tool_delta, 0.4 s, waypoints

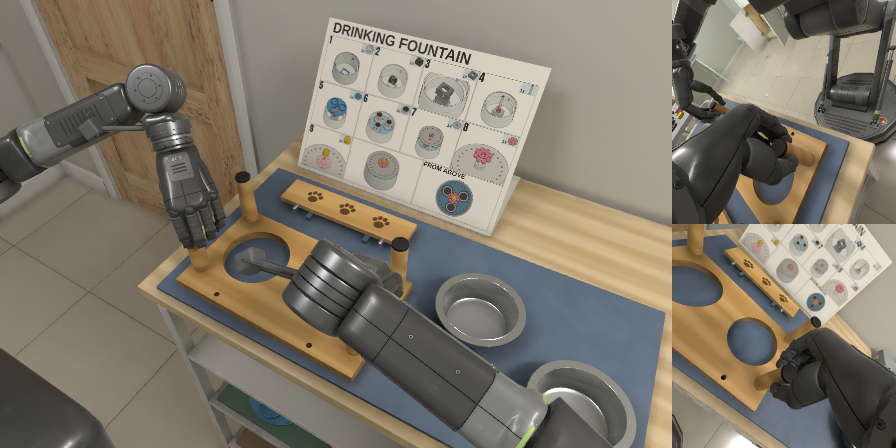R 10 575 389, -1 100 -1, 38 1 93, 20, tips 15 28 125, 21 63 125, 4 63 125, -13 58 122, -28 60 109. L -243 575 547, 0 100 -1, -37 1 93, 18, tips 17 -30 124, 21 -63 125, 4 -62 125, -12 -59 122, -28 -61 109. Base. Camera 681, -2 71 70, 100 2 0

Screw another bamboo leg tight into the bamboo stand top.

R501501499499500525482t502509498i500496499m500498499r500500500l500500500 L499499499500500524486t496494499i500503499m500502499r500500500
